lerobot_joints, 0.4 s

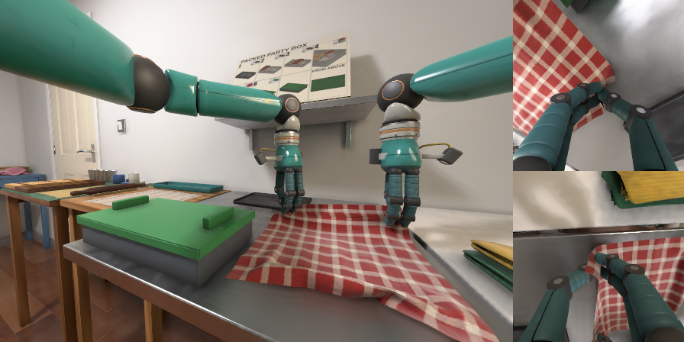R joints 114 44 -77 75 96 -91 -124, 581 -80 47, -6 -1 -100, -100 0 6, 0, tips 0 -6 146, 12 2 147, -12 4 148. L joints 113 53 -79 80 -81 87 97, 582 133 44, -5 -4 -100, 71 70 -6, 0, tips 0 8 146, 12 -3 147, -12 -4 147. Torso joints 370. Base. Head 24 4. Camera 177 37 159, 91 40 -7, 40 -92 0
{"right_j1.pos": 114.4, "right_j2.pos": 43.8, "right_j3.pos": -76.6, "right_j4.pos": 74.8, "right_j5.pos": 96.1, "right_j6.pos": -91.0, "right_j7.pos": -123.8, "right_grip.pos": 0, "right_thumb_x.pos": 0.0, "right_thumb_y.pos": -6.2, "right_thumb_z.pos": 146.4, "right_index_x.pos": 11.5, "right_index_y.pos": 1.9, "right_index_z.pos": 147.3, "right_middle_x.pos": -11.5, "right_middle_y.pos": 3.9, "right_middle_z.pos": 147.9, "left_j1.pos": 113.1, "left_j2.pos": 53.1, "left_j3.pos": -78.5, "left_j4.pos": 80.4, "left_j5.pos": -81.4, "left_j6.pos": 86.8, "left_j7.pos": 96.7, "left_grip.pos": 0, "left_thumb_x.pos": 0.0, "left_thumb_y.pos": 7.7, "left_thumb_z.pos": 145.8, "left_index_x.pos": 11.5, "left_index_y.pos": -3.4, "left_index_z.pos": 147.3, "left_middle_x.pos": -11.5, "left_middle_y.pos": -4.1, "left_middle_z.pos": 147.4, "t1.pos": 370.2, "forward.pos": 0.0, "left.pos": 0.0, "turn_left.pos": 0.0, "pan.pos": 23.8, "tilt.pos": 4.0}

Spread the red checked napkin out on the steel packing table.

{"right_j1.pos": 113.3, "right_j2.pos": 41.8, "right_j3.pos": -77.1, "right_j4.pos": 70.4, "right_j5.pos": 94.7, "right_j6.pos": -89.6, "right_j7.pos": -126.5, "right_grip.pos": 0, "right_thumb_x.pos": 0.0, "right_thumb_y.pos": 9.4, "right_thumb_z.pos": 138.8, "right_index_x.pos": 11.5, "right_index_y.pos": -9.9, "right_index_z.pos": 141.8, "right_middle_x.pos": -11.5, "right_middle_y.pos": -9.6, "right_middle_z.pos": 141.0, "left_j1.pos": 111.9, "left_j2.pos": 51.0, "left_j3.pos": -79.1, "left_j4.pos": 76.3, "left_j5.pos": -82.7, "left_j6.pos": 85.4, "left_j7.pos": 94.6, "left_grip.pos": 0, "left_thumb_x.pos": 0.0, "left_thumb_y.pos": -3.8, "left_thumb_z.pos": 140.7, "left_index_x.pos": 11.5, "left_index_y.pos": 5.7, "left_index_z.pos": 143.3, "left_middle_x.pos": -11.5, "left_middle_y.pos": 6.2, "left_middle_z.pos": 142.7, "t1.pos": 370.5, "forward.pos": 0.1, "left.pos": 0.1, "turn_left.pos": 0.0, "pan.pos": 23.8, "tilt.pos": 4.0}
